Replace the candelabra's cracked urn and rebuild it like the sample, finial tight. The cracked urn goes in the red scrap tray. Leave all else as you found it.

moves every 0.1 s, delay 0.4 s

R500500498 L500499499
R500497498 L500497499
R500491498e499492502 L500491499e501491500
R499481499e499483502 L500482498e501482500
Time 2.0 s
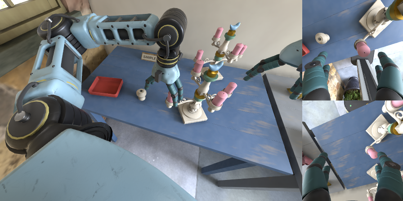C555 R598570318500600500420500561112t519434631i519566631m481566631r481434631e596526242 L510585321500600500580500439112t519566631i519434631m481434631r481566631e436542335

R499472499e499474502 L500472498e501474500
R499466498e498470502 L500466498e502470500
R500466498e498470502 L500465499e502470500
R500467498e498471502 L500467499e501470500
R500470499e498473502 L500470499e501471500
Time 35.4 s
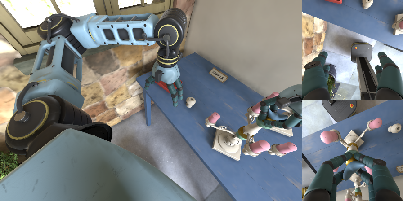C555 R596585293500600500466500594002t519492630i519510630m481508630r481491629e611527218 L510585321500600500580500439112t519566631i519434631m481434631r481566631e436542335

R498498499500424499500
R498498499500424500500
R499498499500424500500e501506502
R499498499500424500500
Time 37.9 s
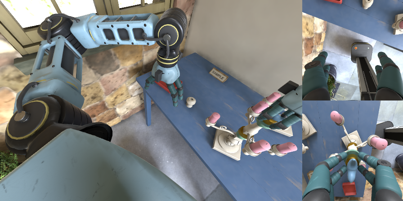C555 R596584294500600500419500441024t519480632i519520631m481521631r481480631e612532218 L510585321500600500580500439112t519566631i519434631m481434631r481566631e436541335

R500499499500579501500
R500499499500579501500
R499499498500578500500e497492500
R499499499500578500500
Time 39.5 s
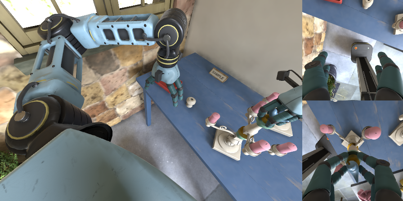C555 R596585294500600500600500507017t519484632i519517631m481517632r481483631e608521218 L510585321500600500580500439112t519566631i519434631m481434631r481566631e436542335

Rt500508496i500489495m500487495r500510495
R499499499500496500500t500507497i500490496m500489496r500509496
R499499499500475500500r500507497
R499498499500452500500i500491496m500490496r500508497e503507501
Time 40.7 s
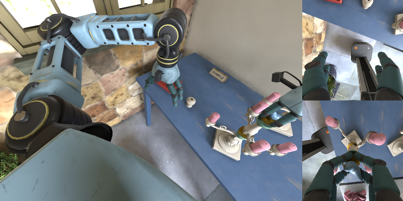C555 R596585294500600500585500553002t519493630i519510630m481508630r481492630e609522218 L510585321500600500580500439112t519566631i519434631m481434631r481566631e436542335

R498499499500422499500i500497499r500502499e503509501
R498499499500423499500t499501499i500498499m500498499r500501499
R498499499500423500500t499501500m500498499r500501500e501506503
R498499499500423500500
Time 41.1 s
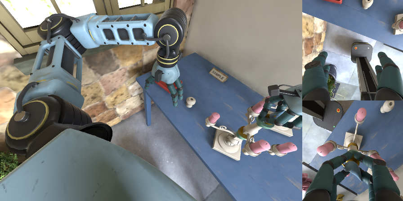C555 R596585293500600500514500599002t519492630i519510630m481508630r481491630e610526218 L510585321500600500580500439112t519566631i519434631m481434631r481566631e436542335

R498499499500423500500t500504499i500494498m500494498r500506498
R499499498500423499500m500495498r500506498e502508502
R499499498500422499500i500496499m500496499r500504499
R499499498500422499500t499502499i500498499m500498499r500502499e501505502
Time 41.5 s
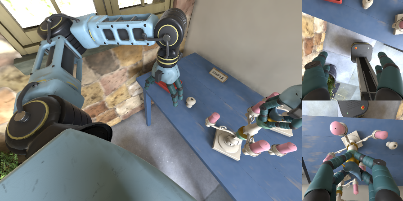C555 R596584294500600501432500574004t519491630i519511630m481509630r481490630e611529218 L510585321500600500580500439112t519566631i519434631m481434631r481566631e436542335

R499499499500422500500m500499500r500501500
R499498499501423500500t499501500i500499500r500501500
R499496499501423500500t499501500i500499500m500500499e501505501
R499494499501427499500t499501500m500500499r500500499e500502501
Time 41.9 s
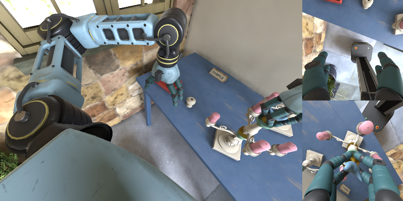C555 R596584294500600500400500495003t520492631i519510630m481508630r481490630e612531218 L510585321500600500580500439112t519566631i519434631m481434631r481566631e436542335

R499494499500447499500i500500499r500499500
Ri500500499m500500501
R499498498500489500500i500501500
hold
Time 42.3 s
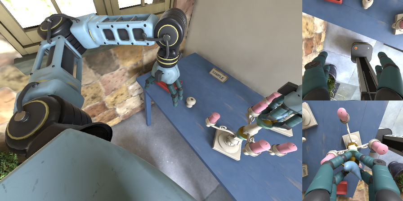C554 R596584294500600500432500427004t519491631i519511630m481509631r481490631e613533219 L510585321500600500580500439112t519566631i519434631m481434631r481566631e436542335

hold
hold
R499496499m500500499
R499492499t500500499
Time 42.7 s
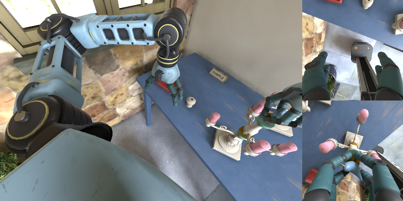C555 R596583294500600500481500402004t519491631i519511630m481510631r481489631e613533219 L510585321500600500580500439112t519566631i519434631m481434631r481566631e436541335

R500485498
R502479497500501500500t500501500
R511479493500503500500t499503499i500496499m500496498r500503499
R522482487500506500500t499505499i500494498m500493498r500506498
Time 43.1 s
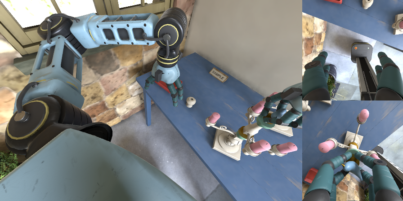C555 R596582294500600500483500401005t519491631i519512631m481510631r481489631e613533218 L510585321500600500580500439112t519566631i519434631m481434631r481566631e436541335

R537492478500510500500i500494498
R550503470500514500500m500495498e509506469
R559516465500517500500t500503499i500497499m500496499r500503499e509509464
R561527462500519500500t500502499i500498499m500497499r500502499
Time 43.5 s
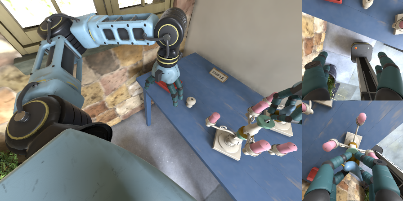C555 R597577293500600500482500402005t519491631i519512630m481510630r481489631e612532218 L510585321500600500580500439112t519566631i519434631m481434631r481566631e436541335

R558538462500520500500t500501499m500498499r500501499
R554546463499519499500i500499500m500498499
R548554466499519499500m500499500r499500500
R542560467499518499500t499501500
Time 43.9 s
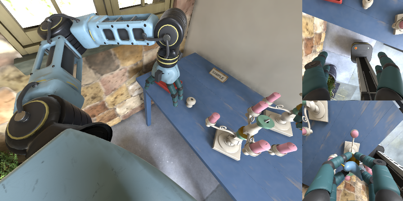C554 R614578284499600501466500406004t519491631i519511630m481510631r481490631e615533209 L510585321500600500580500439112t519566631i519434631m481434631r481566631e436542335

R535566470500517499500e501520480
R529570472500515499500i500499500
R523573475500514499500
R518575477500514499500i499500500
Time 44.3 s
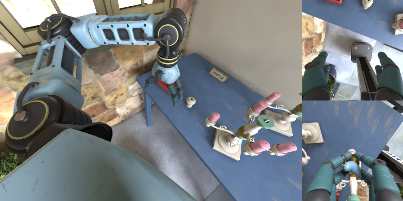C554 R630591274499600500448500414005t519491631i519511631m481510631r481489630e617540198 L510585321500600500580500439112t519566631i519434631m481434631r481566631e436542335

R514574479500513499500m500499499
R511570481500511499500
R508559486501508499500r499500500e500517507
R505547490501506499500
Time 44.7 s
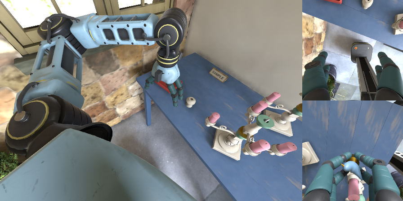C554 R641614265499600500434499425005t519490631i519511631m481510631r481489631e617547192 L510585321500600500580500439112t519566631i519434631m481434631r481566631e436542335

R502534495m500499500
R500525498
R499519499
R498515500
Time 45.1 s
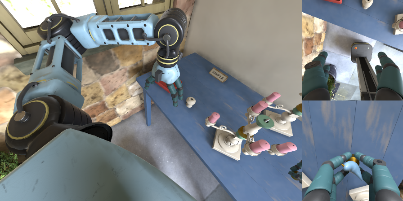C554 R646639258500600500424500435005t519490631i519512631m481510631r481489631e617555192 L510585321500600500580500439112t519566631i519434631m481434631r481566631e436542335

R498510500
R499506500
R499503500
hold
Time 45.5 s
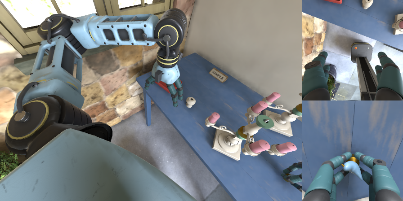C554 R646648257500600500422500437005t519490631i519512631m481511631r481489631e617558195 L510585321500600500580500439112t519566631i519434631m481434631r481566631e436542335

hold
hold
Rt500501500
Rt500501500m500499500
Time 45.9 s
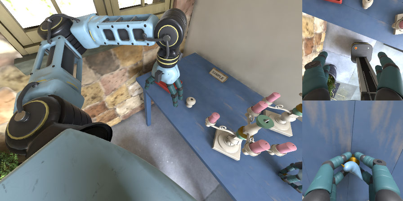C554 R646651257500600500422500437005t519491631i519512631m481511631r481489631e617559196 L510585321500600500580500439112t519566631i519434631m481434631r481566631e436542335

Rt500499500i500501500m500501500r500499500
Rt500496500i500504500m500504500r500496500
Rt500494500i500506500m500506500r500494500
Rt500481499i500519500m500518500r500481500
Rt499470499i500532499m500533499r500471500
Rt500477500i500523500m500524500r500478500
Rt500488500i500512500m500513500
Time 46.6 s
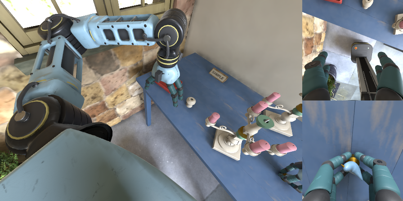C554 R647651257500600500422501437007t519490631i519512631m481511631r481488631e617559196 L510585321500600500580500439112t519566631i519434631m481434631r481566631e436542335

Ri500502500m500503500
hold
hold
hold
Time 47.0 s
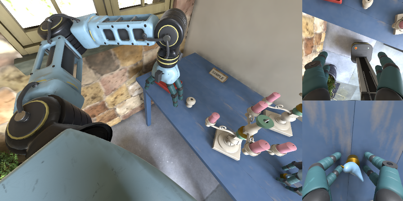C554 R646651257500600500422500437052t519466631i519534631m481533631r481468631e617559196 L510585321500600500580500439112t519566631i519434631m481434631r481566631e436542335

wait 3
R499498499
R499494499
R499486499
R499477500t500505500i500495500m500495500r500505500 Lt500494500i500506500m500506500r500494500
R499465500500501500500 L501500498t500488500i500512500m500512500r500488500
R499455500500502501500t500505500i500495500m500495500r500505500 L504500496499499498500t500488500i500512500m500512500r500488500
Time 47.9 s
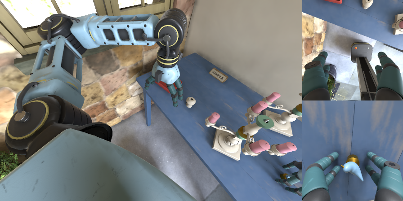C554 R646651257500600500422500437064t519460631i519540631m481540631r481460631e617559196 L510585321500600500580500439112t519566631i519434631m481434631r481566631e436542335

R498447500499507502500t500505500i500495500m500495500r500505500e501481492 L514502492497498495500t500489500i500511500m500511500r500489500
R496441502498514504500t500501500i500498500m500498500r500502500 L526503487494496492500t500489500i500511500m500511500r500489500
R493435505496524507500t500506499i500490499m500490499r500510499 L543507483492495489500t500489500i500511500m500511500r500489500
R489432509495533509500t500503499i500496499m500496499r500504499 L556510481491494487500t500489500i500511500m500511500r500489500
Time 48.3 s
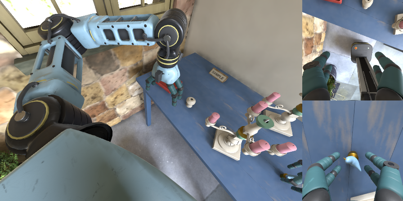C554 R646643257500600500422501437056t519464631i519536631m481536631r481464631e617557193 L511585321500600500580500439099t519557631i519442631m481442631r481558631e436542335

R484433515495541512500t500509499i500488498m500487498r500512498 L566513481491494487500t500489500i500511500m500511500r500489500
R479437520496545514500t500499500i500502500m500502500r500498500 L571515483492494487500t500489500i500511500m500511500r500489500
R472447526498548517500t500497501i500504501r500496501e501486517 L573517485493494488500t500495500i500510500m500510500r500490500
R467457532500548517500 L573518487494495489500t500496500i500505500m500505500r500495500
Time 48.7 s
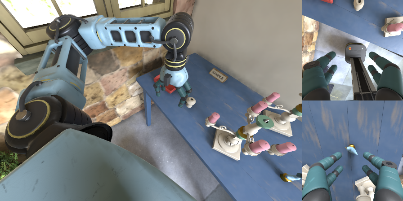C554 R645624258496600499412496452045t519469631i519530631m481530631r481470631e618551190 L521587317509599494582489443073t519544631i519455631m481455631r481545631e441542337

R463470535502544517500 L568517489495495490500t500497499i500503499m500503499r500497499
R463481534503538515500 L560515491497496491500t500491498i500511498m500511498r500489498e544510493
R469490529503529512500 L545512494498497493500t500499500i500501500m500501500r500499500e533505493
R477495521503520508500 L530508496499498495500t500502500e521505495
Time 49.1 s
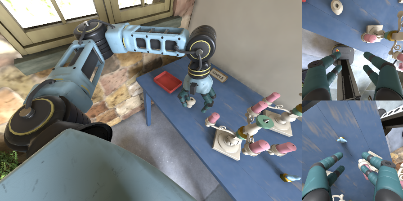C554 R638604265480598501402480501044t519470631i519529631m481529631r481471631e617546193 L544592312522597486583474450050t519533631i519467632m481467632r481534632e456546339

R486498512502511505500 L516504498t500504501e511503497
R492498506 L506501499500499497500
hold
R498499500500501500500
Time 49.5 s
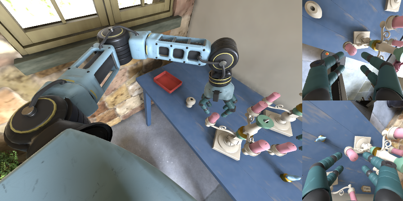C554 R628598275469594513413467536047t519469631i519531631m481531631r481469631e617545195 L562596309529594483582466455038t519527630i519473631m481473631r481527631e471549337

R498500500
hold
hold
hold
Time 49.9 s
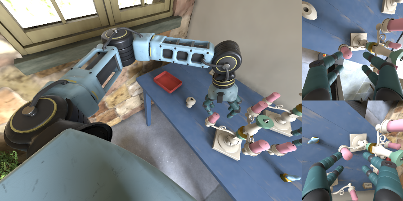C554 R625598278467593518418462544047t519469631i519531631m481531631r481469631e617545195 L566597309532593483582463456046t519531631i519469631m481469631r481531631e474550336

hold
R498499500 L497499499
hold
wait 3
R499503500 L499503501
